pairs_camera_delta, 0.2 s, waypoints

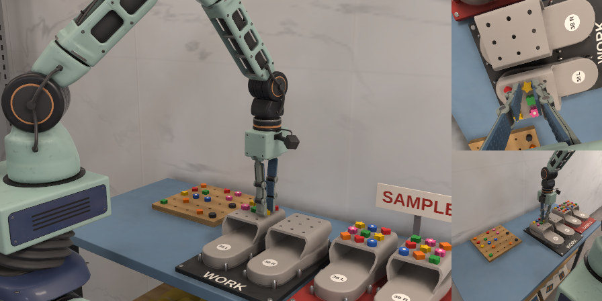R 94 127 1206, 0 97 24, -61 19 -77, 22. Base. Camera 536, -1 -97 -25

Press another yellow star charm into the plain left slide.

position x=+0 y=-2 z=-1 grip=+12 | base forward=+0 left=+0 turn_left=+0.0
